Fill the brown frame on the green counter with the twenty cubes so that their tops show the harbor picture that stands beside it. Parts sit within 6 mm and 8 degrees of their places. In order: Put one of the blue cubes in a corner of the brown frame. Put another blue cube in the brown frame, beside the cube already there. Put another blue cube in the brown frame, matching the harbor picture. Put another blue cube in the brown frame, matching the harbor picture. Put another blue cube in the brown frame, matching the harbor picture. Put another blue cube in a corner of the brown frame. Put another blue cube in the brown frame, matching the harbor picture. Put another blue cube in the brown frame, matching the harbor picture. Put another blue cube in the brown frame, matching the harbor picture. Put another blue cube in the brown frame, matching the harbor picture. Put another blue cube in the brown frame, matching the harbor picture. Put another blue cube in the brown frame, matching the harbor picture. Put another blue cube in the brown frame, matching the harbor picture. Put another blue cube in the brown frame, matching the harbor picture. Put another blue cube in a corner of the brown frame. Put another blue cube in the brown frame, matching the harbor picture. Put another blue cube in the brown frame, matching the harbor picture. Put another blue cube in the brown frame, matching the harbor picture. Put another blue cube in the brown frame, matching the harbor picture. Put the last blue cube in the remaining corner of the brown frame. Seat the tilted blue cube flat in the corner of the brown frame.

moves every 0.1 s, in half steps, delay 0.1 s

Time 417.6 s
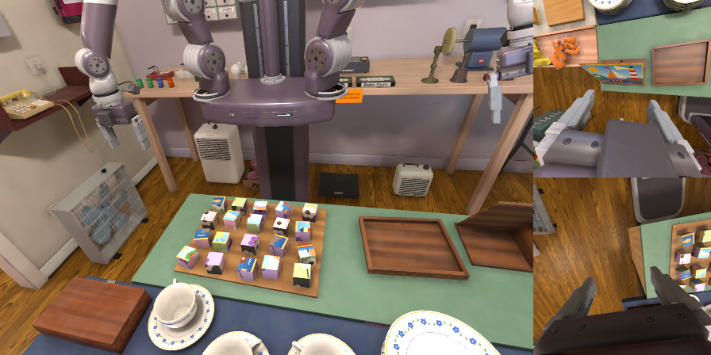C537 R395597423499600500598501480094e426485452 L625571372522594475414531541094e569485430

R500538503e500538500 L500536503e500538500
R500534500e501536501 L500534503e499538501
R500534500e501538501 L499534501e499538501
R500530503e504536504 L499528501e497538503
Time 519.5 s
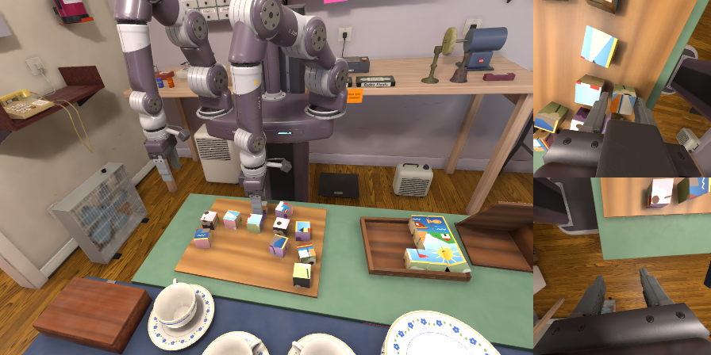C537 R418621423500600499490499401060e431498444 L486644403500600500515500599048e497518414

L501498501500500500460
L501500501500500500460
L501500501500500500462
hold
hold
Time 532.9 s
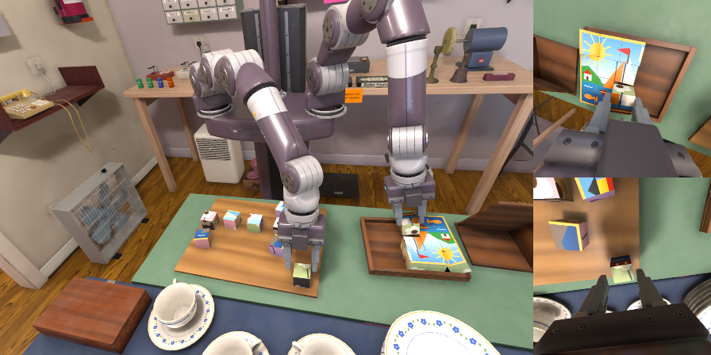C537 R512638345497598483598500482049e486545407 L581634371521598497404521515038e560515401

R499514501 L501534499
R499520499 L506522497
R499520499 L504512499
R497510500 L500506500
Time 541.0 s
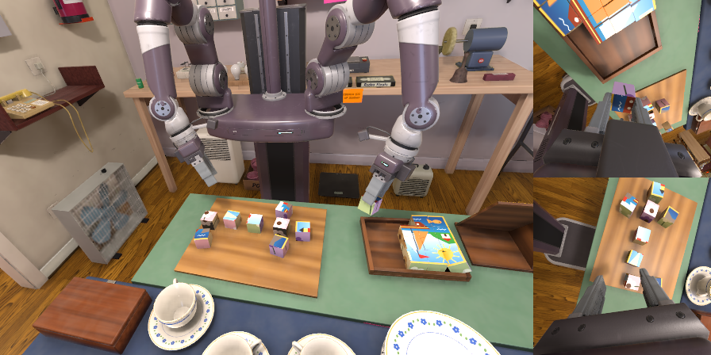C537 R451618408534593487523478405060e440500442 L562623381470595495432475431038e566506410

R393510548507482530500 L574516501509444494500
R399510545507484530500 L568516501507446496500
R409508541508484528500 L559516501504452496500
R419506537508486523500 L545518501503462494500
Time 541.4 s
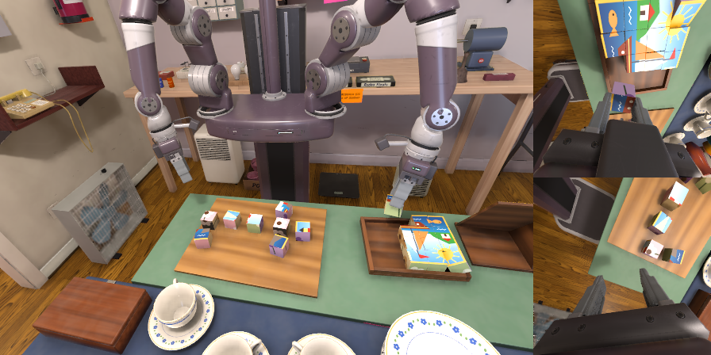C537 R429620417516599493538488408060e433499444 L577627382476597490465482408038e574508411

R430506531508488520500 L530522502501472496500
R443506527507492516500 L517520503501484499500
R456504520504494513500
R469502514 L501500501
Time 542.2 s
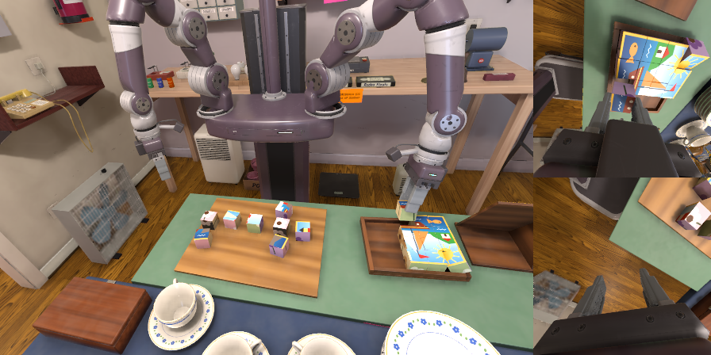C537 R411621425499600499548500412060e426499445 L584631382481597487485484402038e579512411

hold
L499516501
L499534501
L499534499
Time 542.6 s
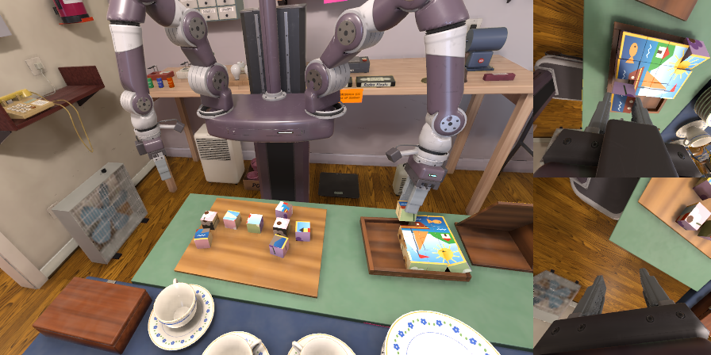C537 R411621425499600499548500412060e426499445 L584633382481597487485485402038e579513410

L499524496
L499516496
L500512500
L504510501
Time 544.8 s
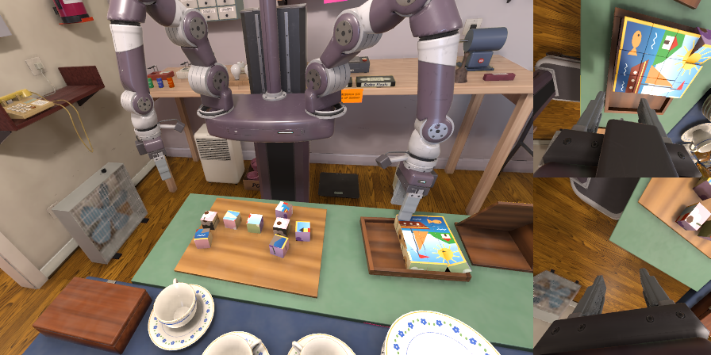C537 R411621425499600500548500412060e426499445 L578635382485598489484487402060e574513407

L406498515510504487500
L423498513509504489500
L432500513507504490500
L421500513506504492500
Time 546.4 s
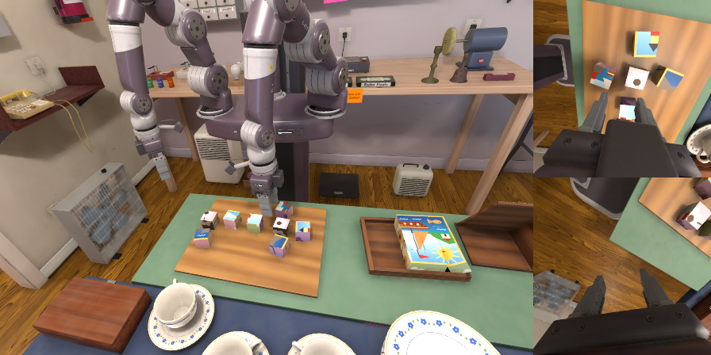C537 R411621425499600500548500412060e427499445 L492634392505600498470500405049e505512411

L409498510497502491500
L422500509499502493500
L435504507499502493500
L455514505497502494500
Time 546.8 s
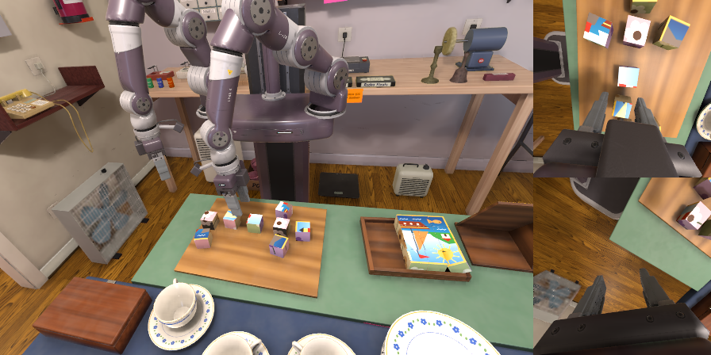C537 R410621425499600500548500412060e427499445 L473634394513599496468501405049e492517417

L472520502
L487516501
hold
hold
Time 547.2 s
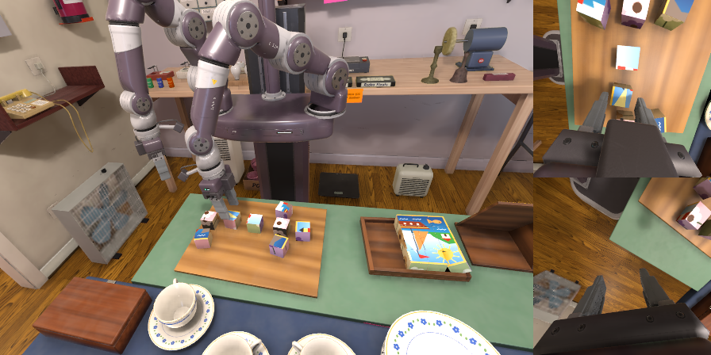C537 R410621425499600499548500412060e427499445 L465638395516599495467501406049e487523419

L503498503
hold
L501498501
hold
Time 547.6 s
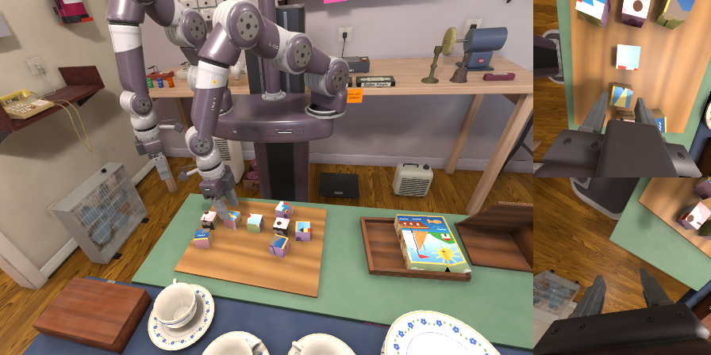C537 R410621425499600499548500412060e427499445 L465638395516599495467500406049e487523419

L504498499
hold
hold
hold
L500502503
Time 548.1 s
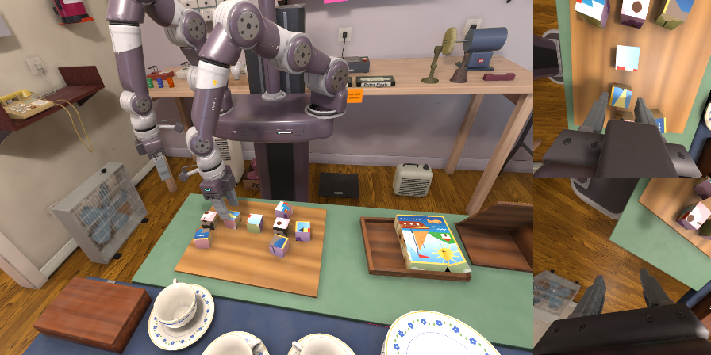C537 R411621425499600500548500412060e427499445 L466638395515599495467500406049e487523418

L497506503
L499510501
L501512501
L506518500
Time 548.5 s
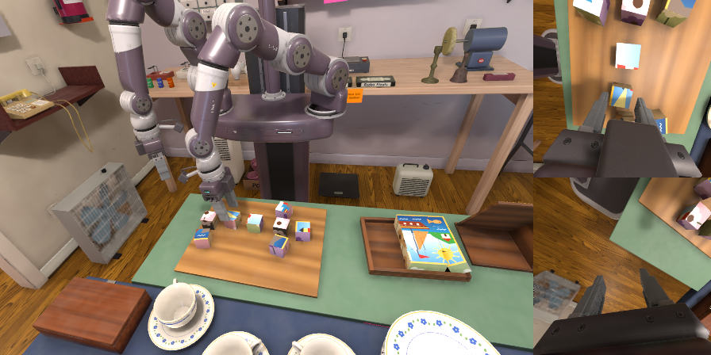C537 R410621425499600499548500412060e427499445 L465640395516599495467500406049e486524418

L506522500
L506516500
hold
hold
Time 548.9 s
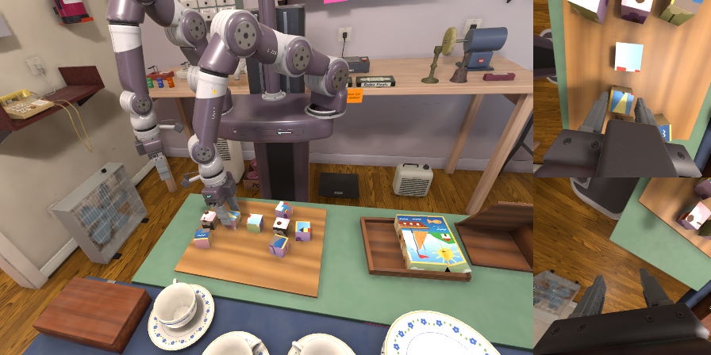C537 R410621425499600500548500412060e427499445 L466643395516599495467500406049e485527417

L501498501500500500460
L501498501500500500460
L501498501500500500462
hold
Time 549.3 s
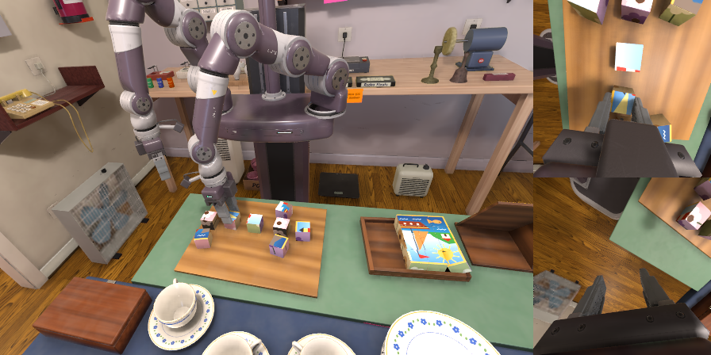C537 R411621425499600499548500412060e427499445 L466643395516599495467501406038e485527417

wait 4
L501476501
L503452500500502500500
L510438499500508500500
L518440496503514500500
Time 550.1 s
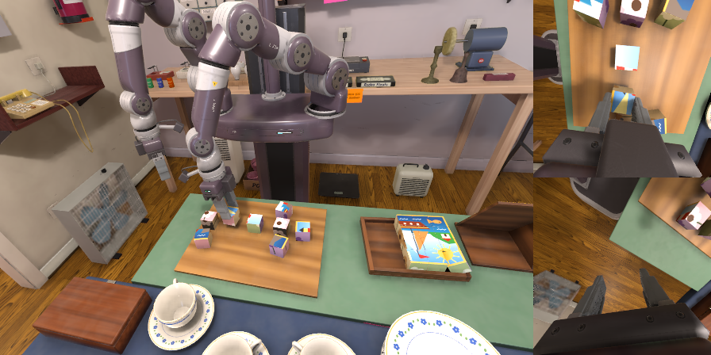C537 R410621425499600500548500412060e427499445 L466637394515599495466500406038e487523418

L533452491506526503500
L548470484508538506500
L563484478510550507500
L571490476510556507500
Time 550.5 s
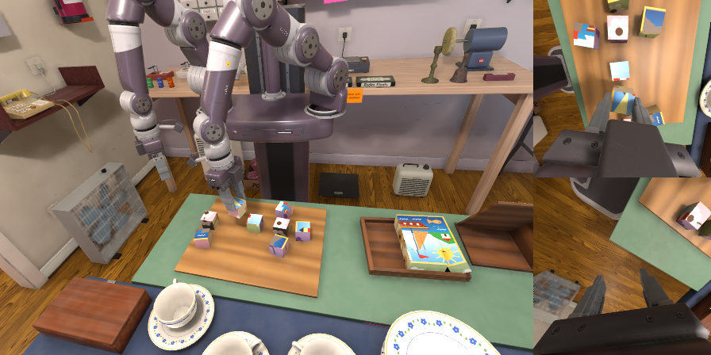C537 R410621425499600499548500412060e427499445 L473629392511599496446503416038e495514418

L575494474507560507500
L577498473507562507500
L580500473507564507500
L580498473506564509500
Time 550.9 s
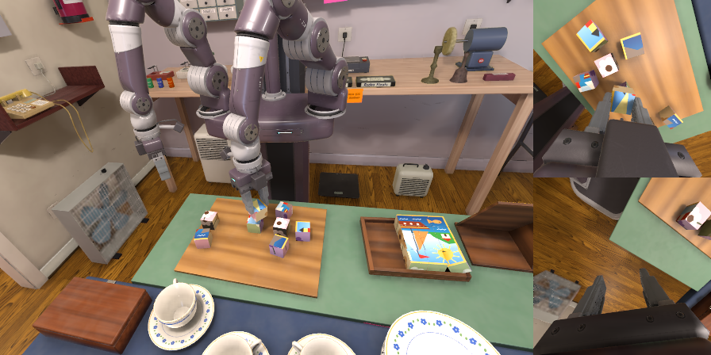C537 R411621425499600499548500412060e426499445 L489628386504600499415503447038e506510413

L583498473503564506500
L583500473500564500500
L583500473499566499500
L581498472499566499500
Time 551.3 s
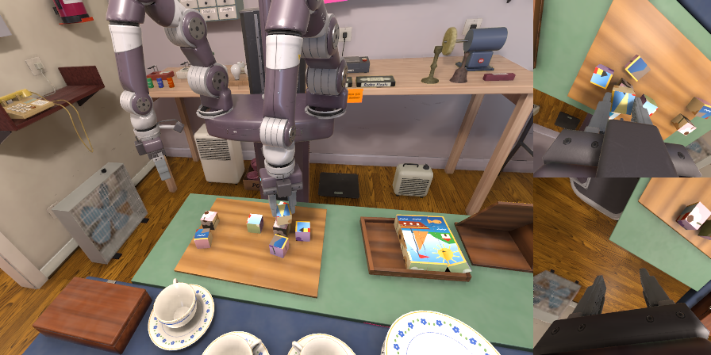C537 R411621425499600499548500412060e426499445 L506628380500600500400500491038e517508407

L583498470499564499500
L583500470500564497500
L583500470500564497500
L581498472499564499500
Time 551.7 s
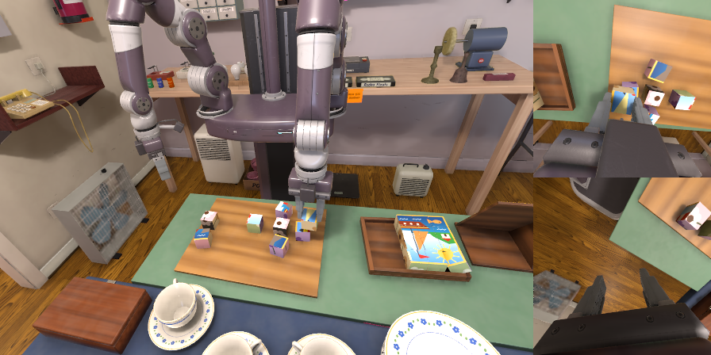C537 R411621425499600499548500412060e426499445 L523628374500600500407500537038e529508403

L581498472494564503500
L580500470489564505500
L577500470486562505500
L577498467483562505500
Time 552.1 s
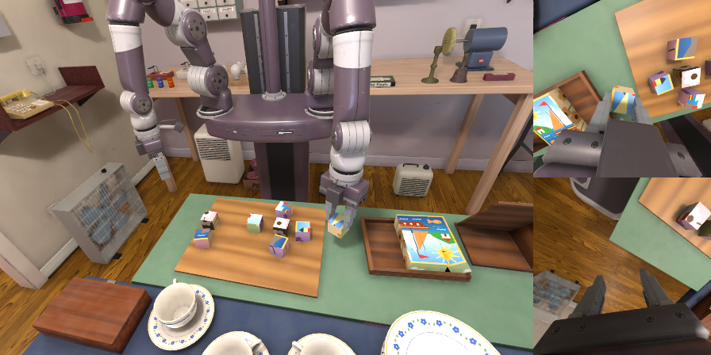C537 R411621425499600499548500412060e426499445 L539628368496600496433500574038e541509400

L577498467482562504500
L576498469480562502500
L573498472480562502500
L571498473479560501500
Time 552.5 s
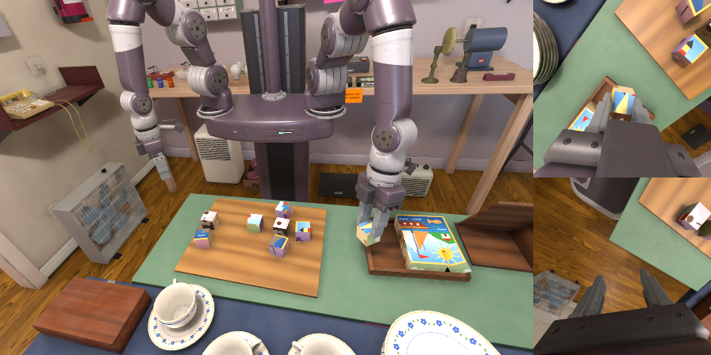C537 R411621425499600499548500412060e426499445 L555628361488598487471509595038e554510400

L567498474479554501500
L558502477480546500500
L541510482484534498500
L526516489490524498500
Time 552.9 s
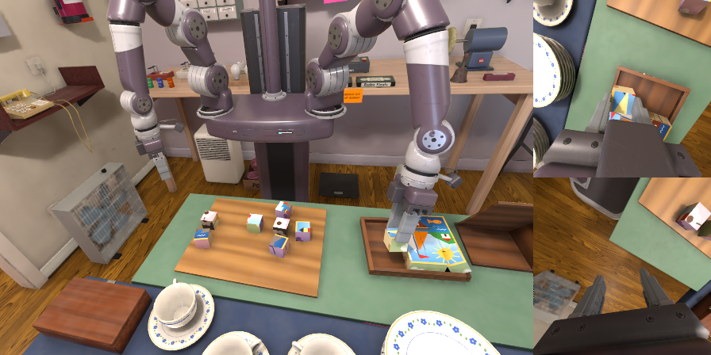C537 R411621425499600499548500412060e426499445 L568629356481596479507523597038e565514401

L511512497494512497500
hold
hold
hold
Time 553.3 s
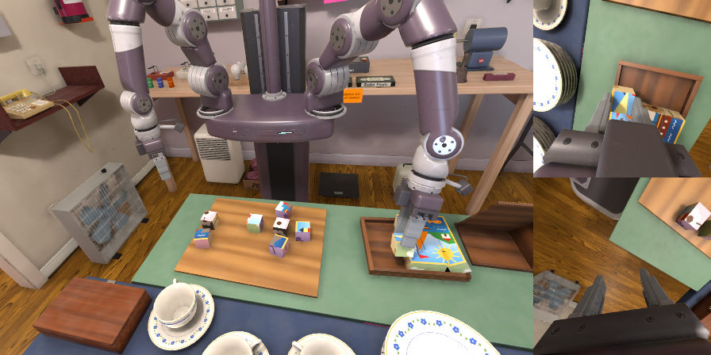C537 R411621425499600500548500412060e426499445 L571631355480595477514526596038e568517400

hold
hold
hold
L499498501
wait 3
L499518501
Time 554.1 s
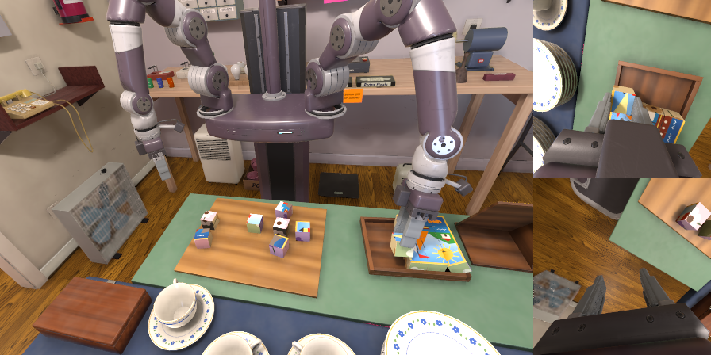C537 R411621425499600500548500412060e426499445 L571631355480595477514526596038e568517400

L499536501503500500500
L500544500
L503540500
L503530500
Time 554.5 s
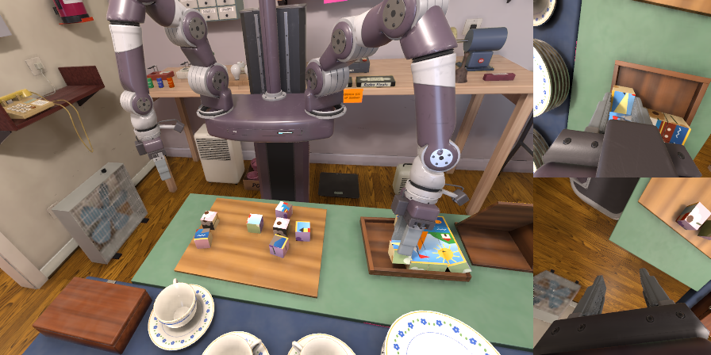C537 R411621425499600500548500412060e426499445 L570639354480596479514524596038e569521397

L506518497
L504508499
L501504501
hold
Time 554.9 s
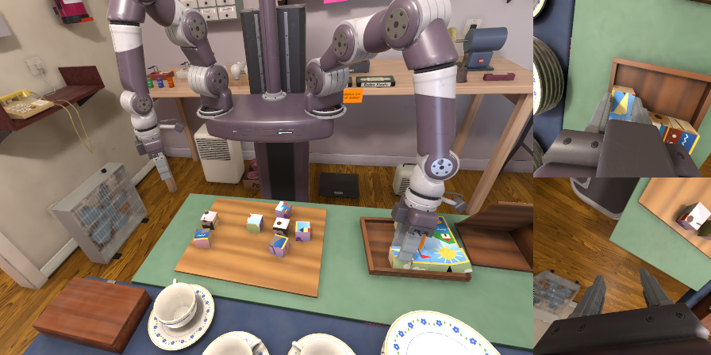C537 R411621425499600499548500412060e426499445 L571643354480596479514524596038e571526395

hold
hold
L499500501500500500522
hold
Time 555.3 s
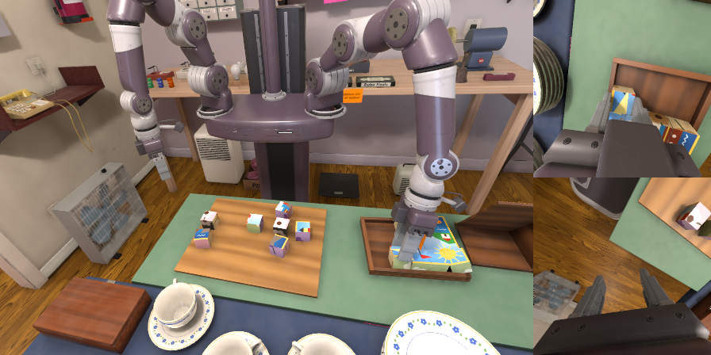C537 R411621425499600500548500412060e426499445 L571643354480596479514524596038e571526395

hold
L500498503
L500486503
L499464501
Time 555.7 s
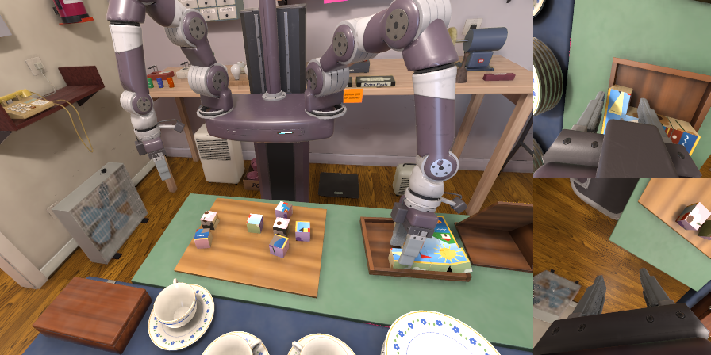C537 R411621425499600500548500412060e426499445 L571643354480596479514524596060e570526395

L487454507501494499500
L466460516510482496500
L440474527517470495500
L420488535523462492500
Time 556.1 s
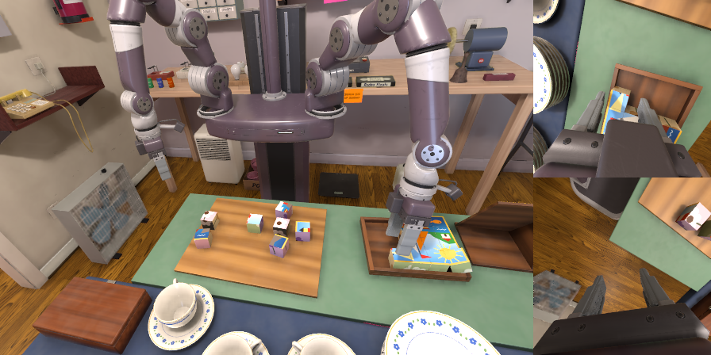C537 R411621425499600500548500412060e426499445 L567635356484597481506520598060e566519397

L409498544524456491500
L404500545524452488500
L400500546521450488500
L399498545516448490500
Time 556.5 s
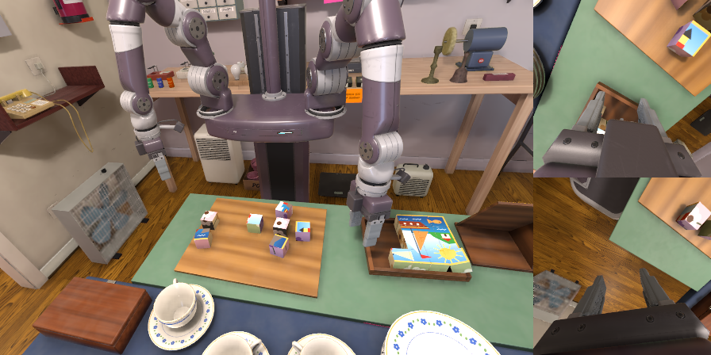C537 R411621425499600500548500412060e427499445 L547634364496600494476505597060e550514396

L396498545510448496500
L395500543506448500500
L395500543503448500489
L392498543501446501500
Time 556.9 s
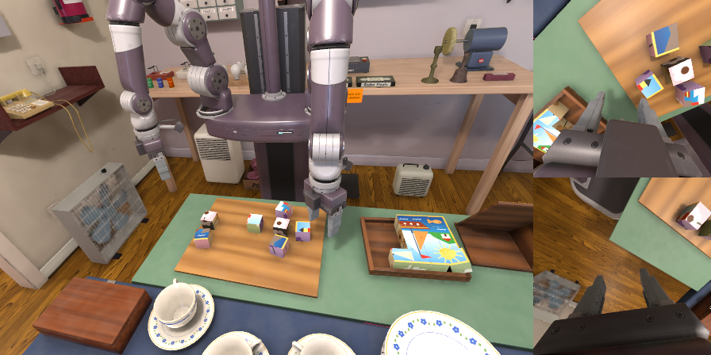C537 R411621425499600500548500412060e427499445 L526634373501600500442501582060e533513398

L392498543500446503500
L395500543500448503500
L397500541500450503500
L406500538500452503500
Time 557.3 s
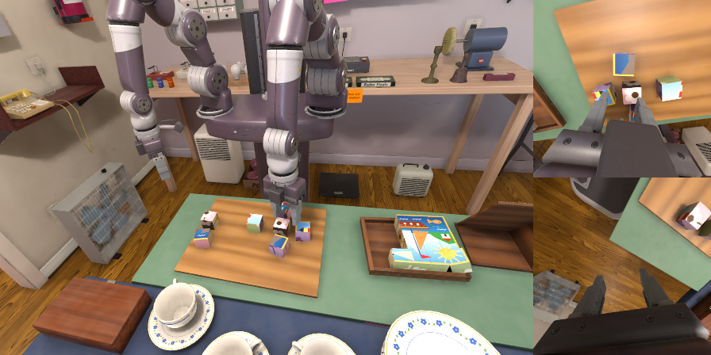C537 R411621425499600500548500412060e427499445 L503634382501600499416502555049e517512404

L416500534503458503500
L429504530503464503500
L444510523500472503500
L463518514500480503500
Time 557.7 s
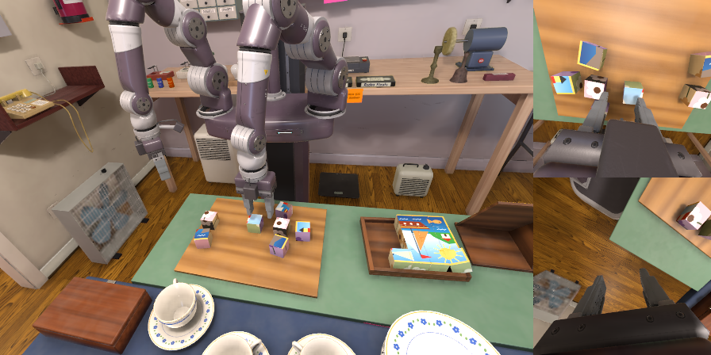C537 R411621425499600500548500412060e427499445 L487635388501600500404501529049e505514409

L481520507501488501500
L493510504
L500502503
hold
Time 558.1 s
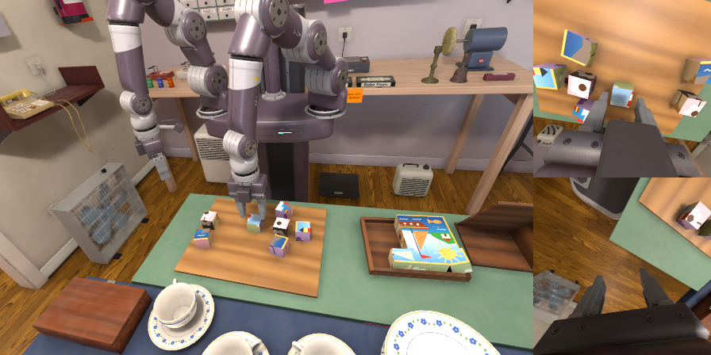C537 R411621425499600500548500412060e427499445 L483638389501600500402501522049e501517410

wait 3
L503498500
hold
L504498501
hold
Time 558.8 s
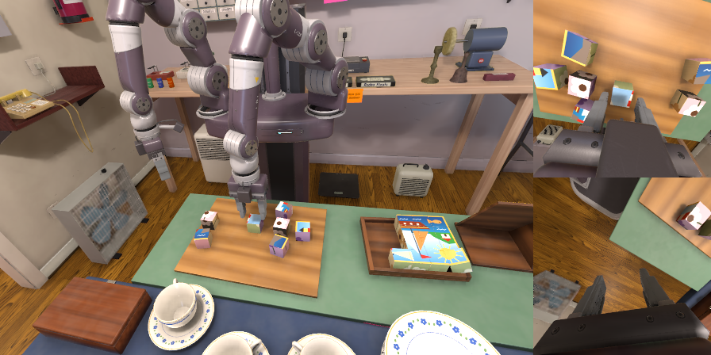C537 R411621425499600500548500412060e426499445 L483638389501600500403501522049e501517410

hold
L501508501
L501518501
L501526501
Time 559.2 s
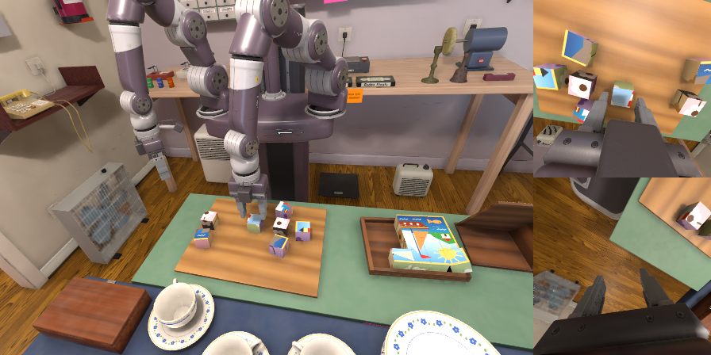C537 R411621425499600499548500412060e426499445 L483639389501600500403501522049e501517409

L501526501
L503516503
hold
hold
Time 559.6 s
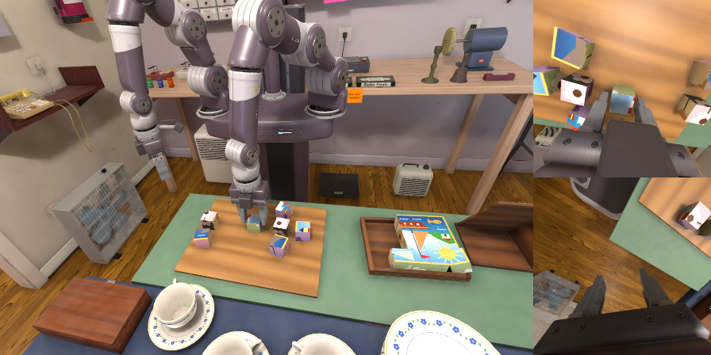C537 R410621425499600500548500412060e426499445 L483644389501600500403501522049e499521407

L501498501499500501460
L503500500499500501460
L503500500500500500460
hold
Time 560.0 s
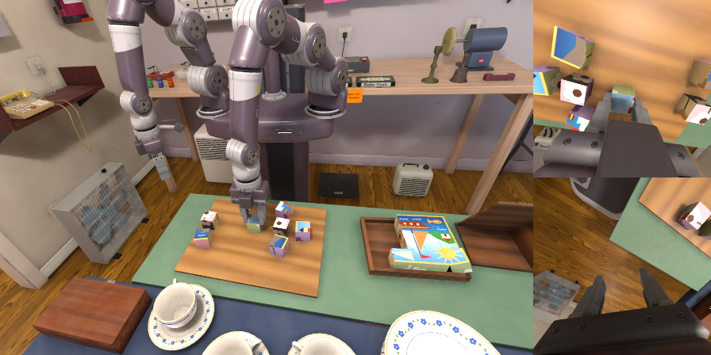C537 R411621425499600499548500412060e426499445 L483644389500600500403500522038e499521407

hold
hold
L501478501
L503456500
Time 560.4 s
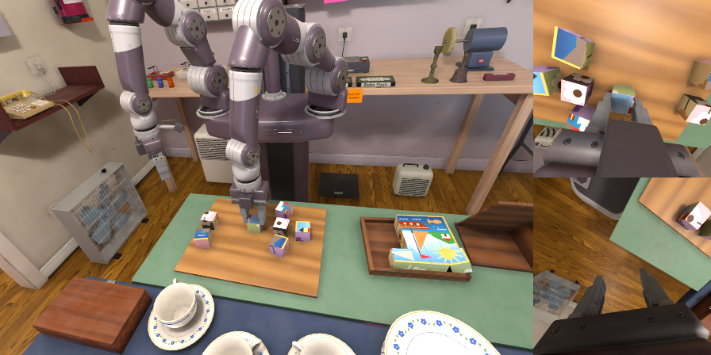C537 R411621425499600500548500412060e426499445 L483643389501600500403501522038e499521407

L514436497
L531430492
L563446481500498500500
L588468473
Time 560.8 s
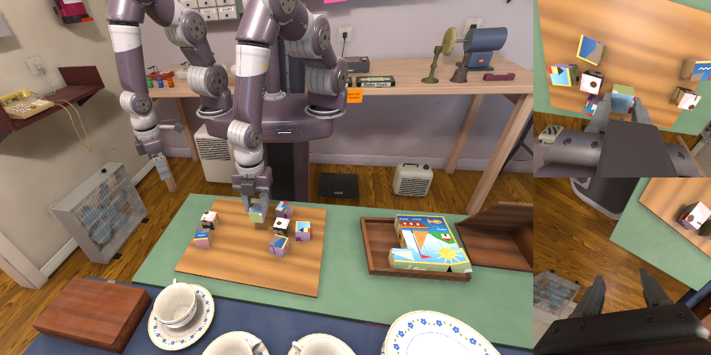C537 R410621425499600499548500412060e426499445 L487631388500600500403500522038e505512411

L605486468500496500500
L609496467
L608500468500498497500
L608500468500498497500
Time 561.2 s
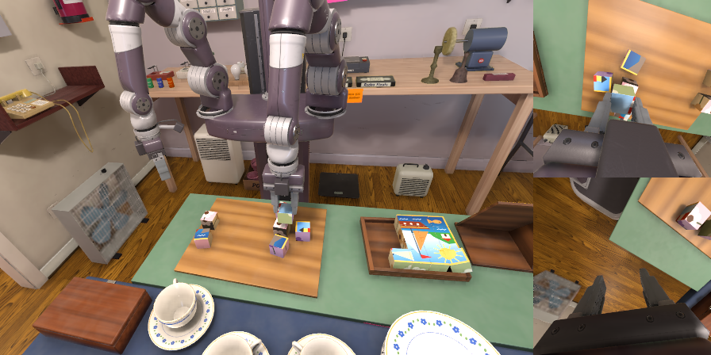C537 R411621425499600500548500412060e426499445 L508628381499600500402499520038e519508408

L608500468499496499500
L608500468
L608500468500498497500
L607500466499498496500
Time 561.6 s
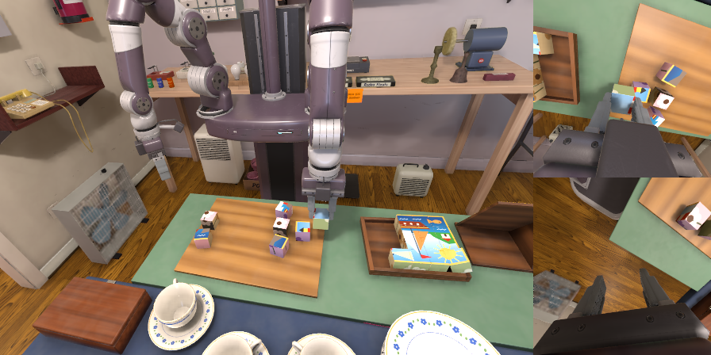C537 R411621425499600499548500412060e426499445 L530628375499600500402499518038e533508403

L608500465497496489500
L608500468496496482500
L602498471498498477500
L592498472496498476500
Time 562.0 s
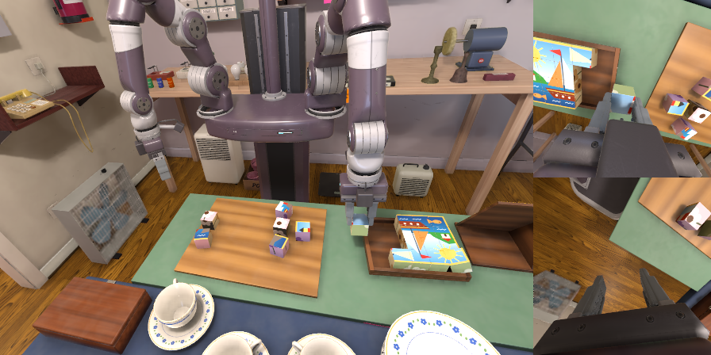C537 R411621425499600499548500412060e426499445 L552629368507600499402507516038e545510400

L580500476496498479500
L565504481496498482500
L545510487496500487500
L530516491497500491500
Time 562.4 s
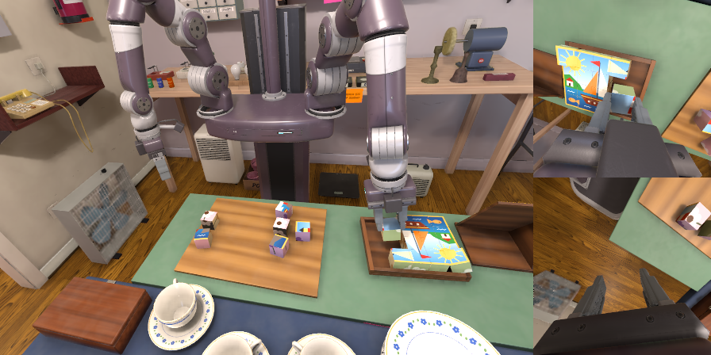C537 R411621425499600499548500412060e426499445 L568629363520598497403520515038e551512398

L514512495
hold
hold
L500498503
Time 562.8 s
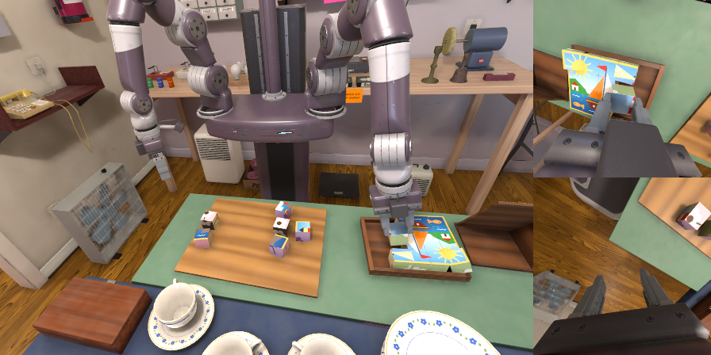C537 R411621425499600500548500412060e426499445 L570632362522597497404523515038e552515397

hold
hold
L500498503
L499498504
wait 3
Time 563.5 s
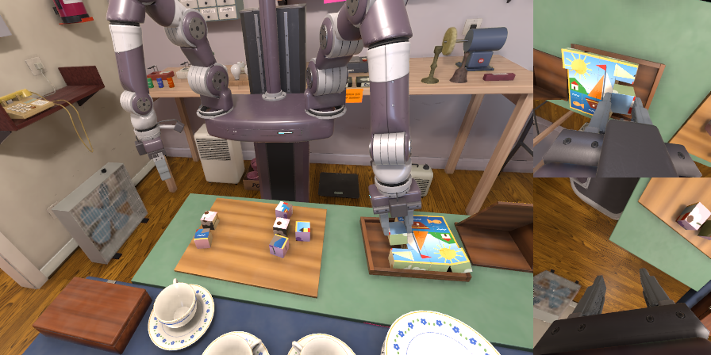C537 R411621425499600500548500412060e426499445 L570632362522597497404523515038e552515397

L500518500
L499538501
L500544500
L501540499
